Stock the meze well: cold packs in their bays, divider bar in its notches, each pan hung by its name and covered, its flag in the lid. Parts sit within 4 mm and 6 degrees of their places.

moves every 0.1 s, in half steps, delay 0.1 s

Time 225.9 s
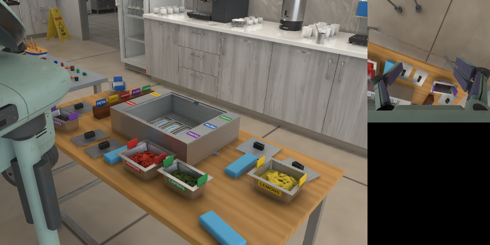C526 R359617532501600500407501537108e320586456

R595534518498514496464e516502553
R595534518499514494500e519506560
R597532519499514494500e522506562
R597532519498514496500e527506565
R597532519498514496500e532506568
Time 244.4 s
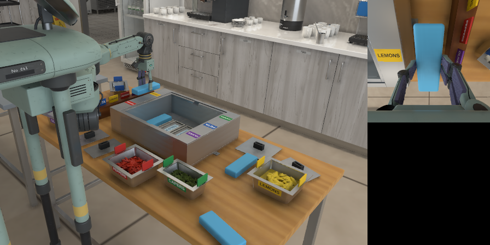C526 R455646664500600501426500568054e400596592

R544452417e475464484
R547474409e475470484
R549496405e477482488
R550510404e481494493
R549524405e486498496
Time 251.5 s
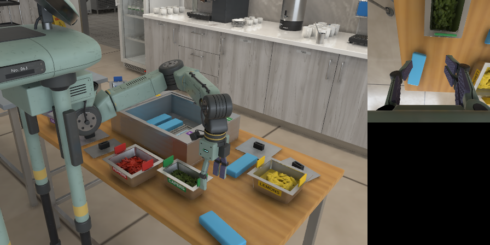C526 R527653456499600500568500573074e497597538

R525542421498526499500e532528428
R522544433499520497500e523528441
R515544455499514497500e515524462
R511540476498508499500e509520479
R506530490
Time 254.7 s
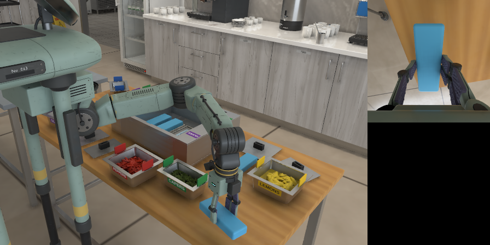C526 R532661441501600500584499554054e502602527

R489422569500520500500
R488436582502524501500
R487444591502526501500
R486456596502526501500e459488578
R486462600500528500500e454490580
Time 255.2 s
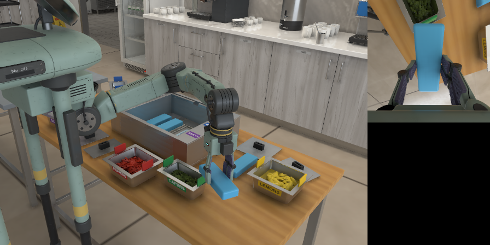C526 R529644463501600500594499535054e493595546

R485470602502528501500e452500578
R484474606502528501500e448506578
R486480603502528501500e446510572
R486482603500530500500e437498569
R484486606500530500500e426486567
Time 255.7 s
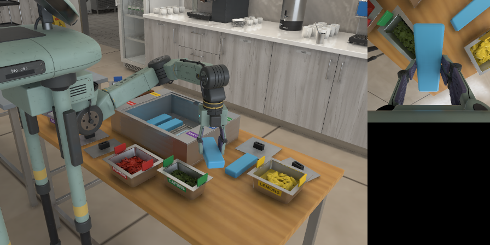C526 R525637491502600499600498508054e478596567

R485488609502530501500e427496562
R485492605502528501500e428496553
R487494606501528498500e420490551
R485496605501530498500e425504547
R482498605500530500500e425502540
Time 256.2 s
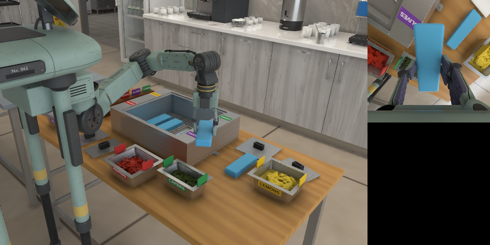C526 R521635520502600499598497481054e457595582

R484504606502530501500e423496534
R485504605503530499500e431506529
R485506602500530500500e434506524
R485510605500528500500e433498519
R485512605501528498500e441510517
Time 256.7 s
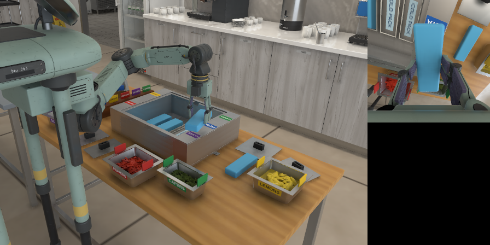C526 R518637549502600498589497454054e438596590

R485516602501528498500e451524516
R486522593500526500500e455512511
R488526585502524501500e459494505
R490530567503520499500e468506506
R494536551501514498500e478522508
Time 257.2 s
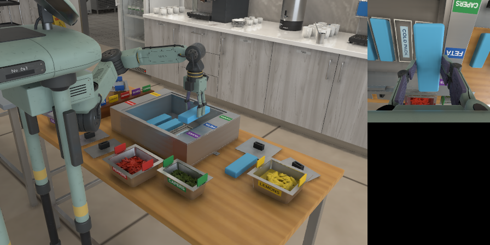C526 R514644573502600498575497434054e426600594

R497548527500508500500e488526507
R499558509e494526506
R500568500e496534507
R501570498e496538507
R499564497e497534505
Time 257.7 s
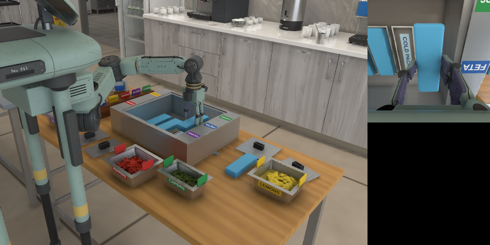C526 R514659577502600498573497432054e425606595

R498550499e493522503
R498532499
R500518500
R500506500
R500502500
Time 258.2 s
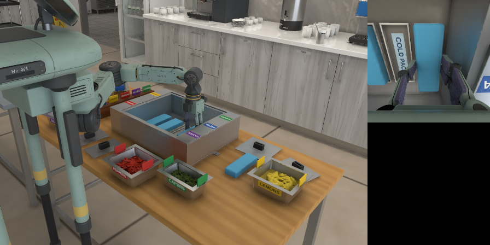C526 R514669577502600498573497432054e424612596

hold
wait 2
R499506502501500498500
R499516502499500497500
R499522502
R500520500
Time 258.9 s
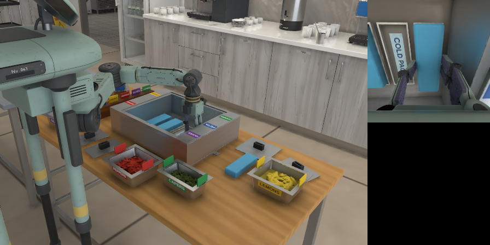C526 R514672577503600498573496432054e423615596

R500518500
R500512500
R500506500
hold
hold
R500500500501498498510
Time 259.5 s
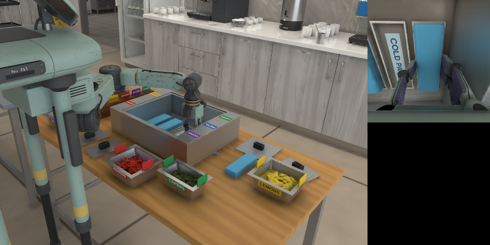C526 R514675577503600498573496432054e423616596

R500500500501498498506
hold
hold
hold
hold
R500492500
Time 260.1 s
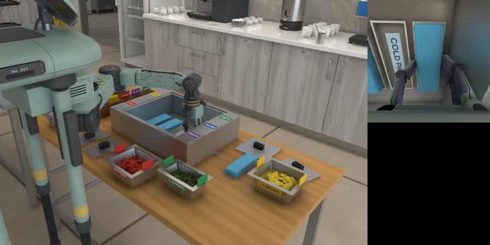C526 R514675577503600498574496432061e423616596

R500478500
R500458500e501474498
R500440500e502462497
R500422500
R500412500499500502514
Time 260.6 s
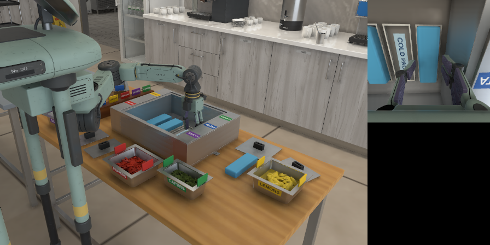C526 R514665577503600498574496432061e423611596

R501418498e509462494
R507430493e512464493
R523442475e528462490
R543452456
R562468440502500501500
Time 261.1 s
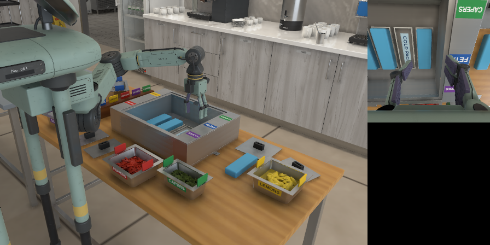C526 R518644572503600498574496432074e430599593

R573480431e586482477
R575492424502500501500e588482471
R575500424e588488466
R576510425e586496462
R576518425500500500500e586502458
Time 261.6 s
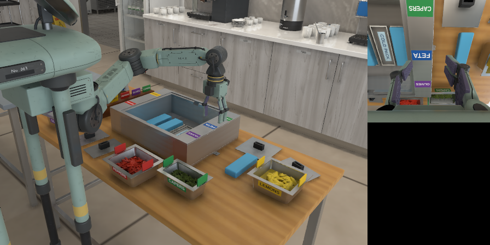C526 R538642552501600499574498432074e454596584

R573526428e583508456
R573534428502500501500e577514454
R568546432e575522453
R563558438e564526456
R549564453
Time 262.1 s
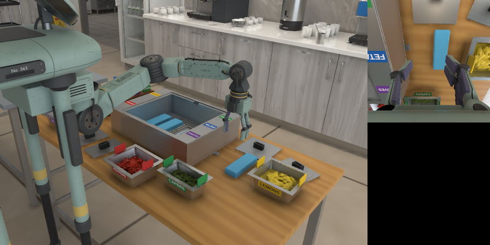C526 R557653533500600500574500433074e475600571

R533566467
R520562480
R509550494
R503534499
R500522500
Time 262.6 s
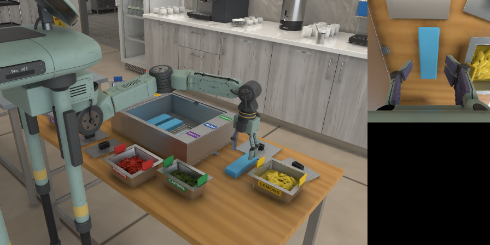C526 R562667527500600500574500433075e481608568

R500510500500498500500
hold
hold
R499512502e500496500
R499524502
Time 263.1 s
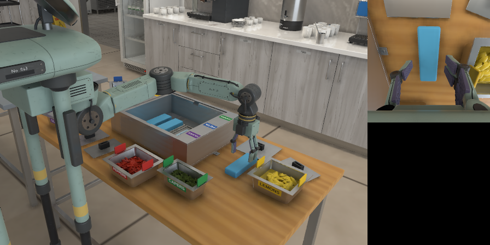C526 R562668527500600500574500433074e481609568

R500536500
R500542500501500498460
R500536500501500498460
R500522500500500500460
R500510500500500500460
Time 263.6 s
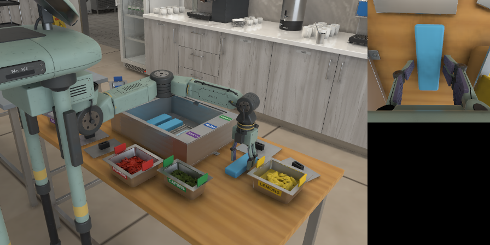C526 R562678528500600500574500433059e481613568

R500502500500500500460
R500500500500500500490
R500500500500500500490
R500500500500500500490
hold
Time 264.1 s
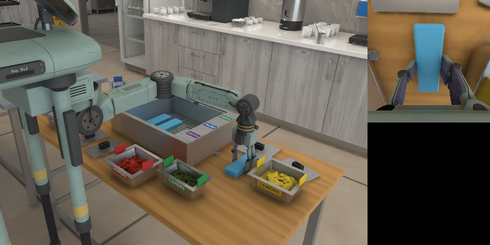C526 R562678528500600500574500433054e481613568

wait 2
R500492500
R500480500
R499458502
R495438504e496464500
R488420511e488452504
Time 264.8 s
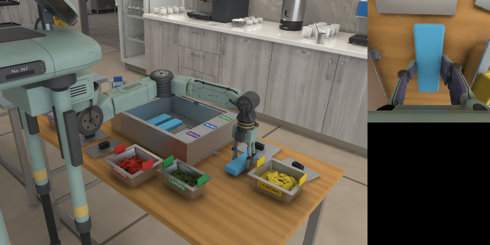C526 R562672528500600500574500433054e480609568

R480408520e479452510
R467410533e464458522
R456418543e453458529
R445428553e441464536
R438438560e435472539
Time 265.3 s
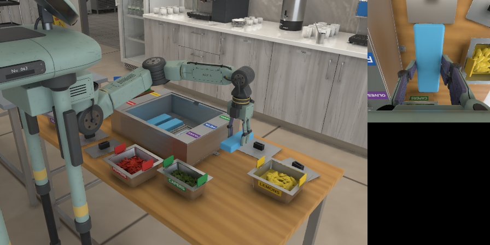C526 R553650536501600500574499433054e469598575

R433452567e432480539
R429464571499502502500e424486541
R426476571e420492539
R424484575e417496537
R423494576e415500533
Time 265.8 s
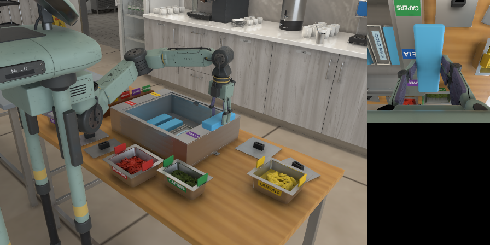C526 R535639555501600500574499432054e448594586

R424502575e417510530
R424514575e417514525
R427522572e419520522
R430532569e422528519
R435542565e425528513
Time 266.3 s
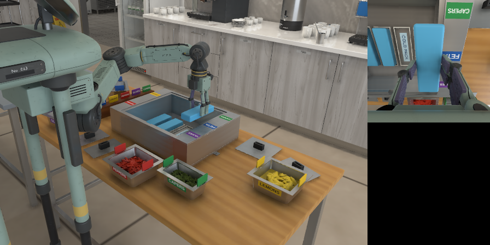C526 R515643575501600500574499432054e425599594

R438556560e431536511
R448564552e441536507
R462570537e456538505
R474570526e469536504
R486560515502502501500
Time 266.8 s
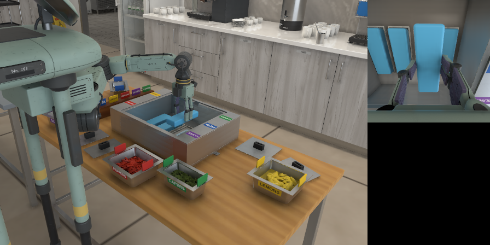C526 R501659589501600499574499432054e411609596

R493546507
R496532502
R498518499
R500506500
hold
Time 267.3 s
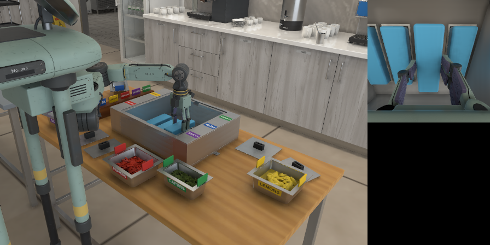C526 R500669590500600500573500432054e410614596

hold
hold
hold
R499508497500498500500
R499516497
R501522498
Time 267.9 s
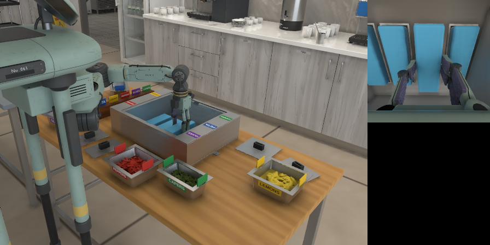C526 R500671590500600500574500432054e410614596

R500522500
R500518500e493504500
R500512500
R500504500
hold
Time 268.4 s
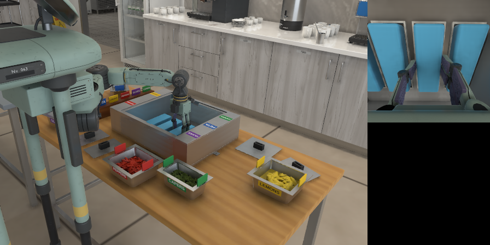C526 R500676590500600500574500432054e409616596

hold
R500500500498500499510
R500500500498500499506
R500500500500500500500
hold
hold
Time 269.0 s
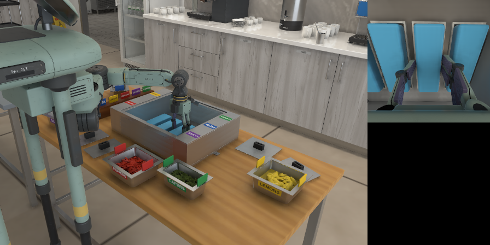C526 R500676590501600500574499432060e409617596

hold
R500492500
R500480500500500500475
R500460500
R501444503500496500500
R509426513500488500500e514456497
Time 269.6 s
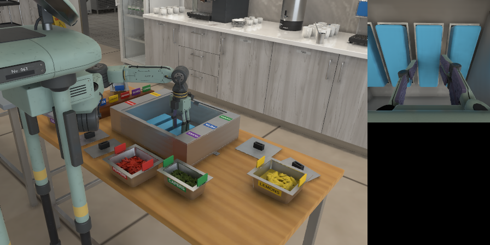C526 R500668590501600500574499433045e409613596

R516418527501476503500e519448496
R526422541501462503500e532450494
R533434552501452503500
R534448558502448504500
R536460559502446504500
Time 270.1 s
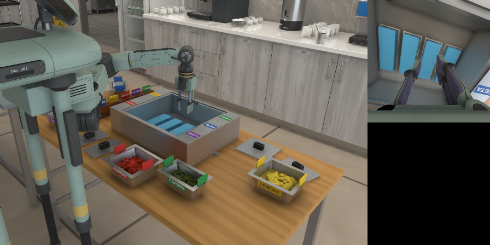C526 R507649601498600500593502464035e419602595

R537472557501446503500
R538478560501446503500e557478489
R536482559502448504500
R536484559503446502500
R536492559502446501500
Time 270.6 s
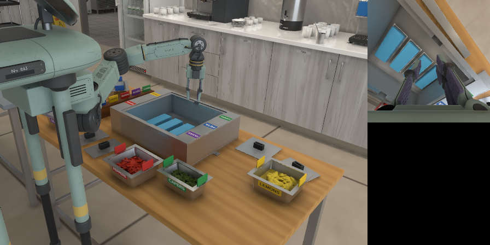C526 R516643615495600499600505508035e432598592

R536498559501448503500
R538502560501448503500
R535504556501450503500
R531510551502454501500
R529516544503460499500
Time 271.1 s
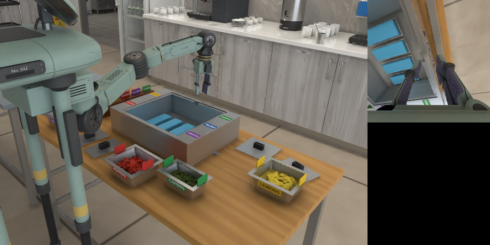C526 R527642632494600494582508557036e458600583

R522524533507470497500
R515530524508480495500
R506526516507490497500
R503520507503496499500
hold
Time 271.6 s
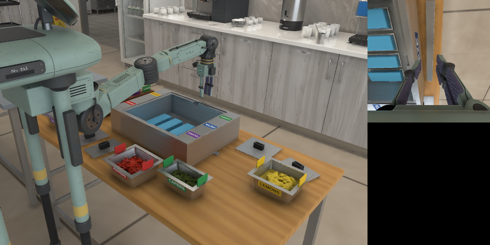C526 R530649637497600497571504570036e464603580

hold
hold
R502508501
R502518501499500502500
R500536500498500503500
R501554498498500503500
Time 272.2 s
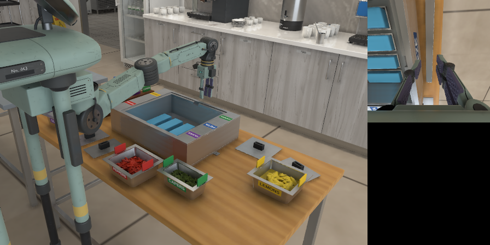C526 R530651637497600497571504570035e465604580

R500574500496500502500
R500584500496500502500
R500580500e507534500
R502570501499502502500e508530498
R499550502e502524504
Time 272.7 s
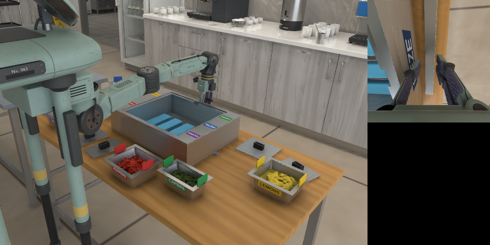C526 R530672637494600494571509570036e467616580

R500540500e498516506
R499532502
R502516501
R500508500
R500502500
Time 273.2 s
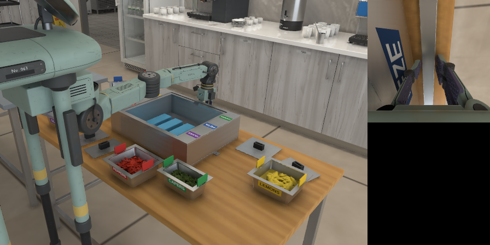C526 R530680637493600494571509570036e466618581

hold
R500500500500498500464
hold
hold
hold
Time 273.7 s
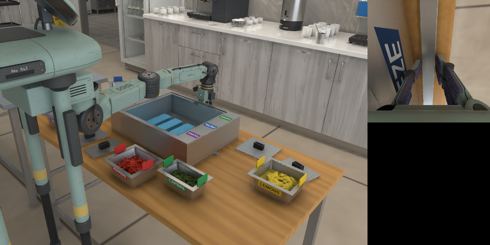C526 R530680637494600494571509570031e466619581

hold
hold
hold
hold
R500500500500502500510
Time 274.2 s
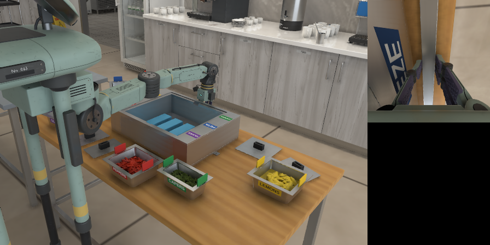C526 R530680637494600494571509570030e466619581

R500500500500502500506
R500500500500500500500
hold
hold
hold
R500492500
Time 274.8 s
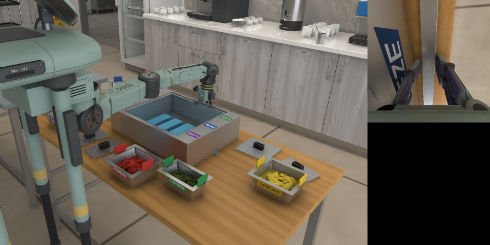C526 R530680637493600494571509570036e466619581

R500480500
R500464500
R500448500
R500428500501500498500
R498416499502500497500
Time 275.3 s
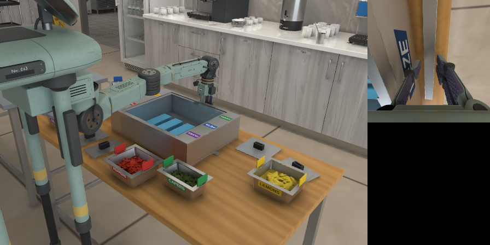C526 R530669637494600494571508570036e466613581

R499414502504500498500
R500420500504500498500
R502432497504500498500
R498444499502500497500
R500470500
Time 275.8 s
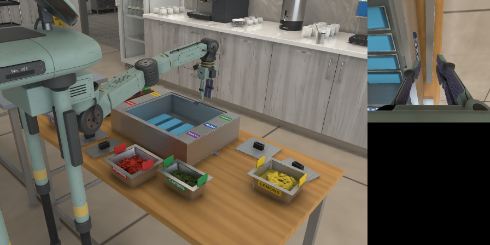C526 R530648637497600498571504570036e465603580

R500494500
R501510498
R499512502
R499508502
R500504500
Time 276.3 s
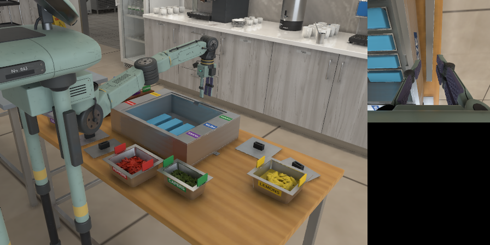C526 R530649637497600497571504570036e465604580

hold
hold
R500506500499500502500
R500516500
R500536500498500503500
R497556501498500503500
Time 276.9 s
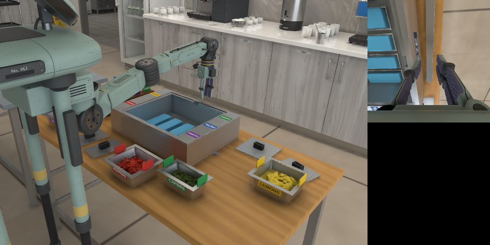C526 R530652637496600497571505570036e466606580

R500574500498500503500e500530507
R499584502496500502500e502534504
R501576498496500502500
R500570500
R502556501
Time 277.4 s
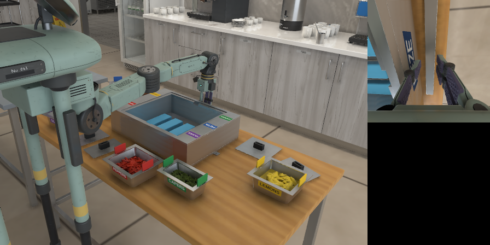C526 R530669637493600494571509570036e466613581

R500542500
R500528500
R499516502
R500508500
hold
